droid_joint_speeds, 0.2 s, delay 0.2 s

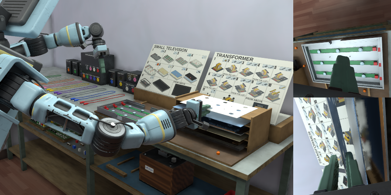R joints 78 55 -42 66 -57 0 32, 754 -541 952, 100 0 0, 0 0 -100, 14. L joints 134 4 -85 43 112 -95 19, 630 12 1047, -8 -33 -94, 39 86 -33, 0. Torso joints 356. Base. Camera -323 -1217 1353, 69 67 -28, 70 -72 3

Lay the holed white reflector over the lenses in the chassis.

[0.00, 0.00, 0.00, 0.00, 0.00, 0.00, 0.00, 1.00, 0.00, 0.00, 0.00, 0.01, 0.00, 0.00, 0.01, 1.00, 0.000, 0.000, 0.000, 0.00]
